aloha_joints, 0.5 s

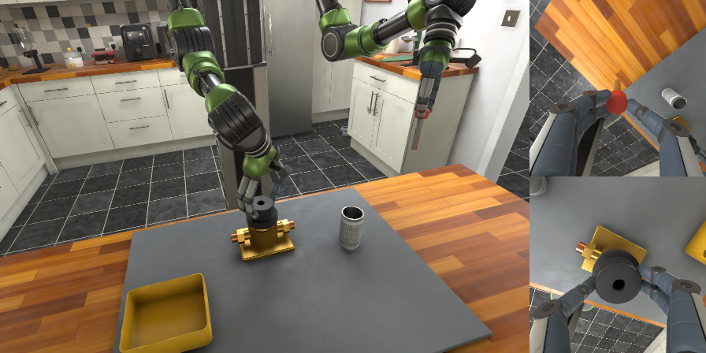R joints -4 36 48 32 -98 65, 647 -133 128, 5 -8 -100, 48 -87 9, 50, tips 0 -35 145, 12 33 146, -12 33 146. L joints 11 28 88 32 -95 128, 646 281 294, -3 4 -100, 65 -76 -5, 19, tips 0 19 145, 12 -17 146, -12 -17 146. Torso joints 833. Base. Camera 1186 -278 551, -82 24 -53, 31 95 -5
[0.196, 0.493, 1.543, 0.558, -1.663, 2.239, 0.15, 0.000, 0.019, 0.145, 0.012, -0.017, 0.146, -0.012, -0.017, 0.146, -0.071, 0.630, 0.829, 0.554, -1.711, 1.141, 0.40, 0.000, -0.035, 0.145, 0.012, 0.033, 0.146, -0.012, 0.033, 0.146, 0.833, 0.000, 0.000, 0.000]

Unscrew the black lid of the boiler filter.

[0.195, 0.497, 1.538, 0.557, -1.661, 2.239, 0.04, 0.000, -0.004, 0.134, 0.012, 0.002, 0.137, -0.012, 0.002, 0.139, -0.148, 0.858, 0.405, 0.005, -1.873, 0.001, 0.28, 0.000, -0.008, 0.137, 0.012, 0.013, 0.141, -0.012, 0.012, 0.141, 0.833, 0.000, 0.000, 0.000]
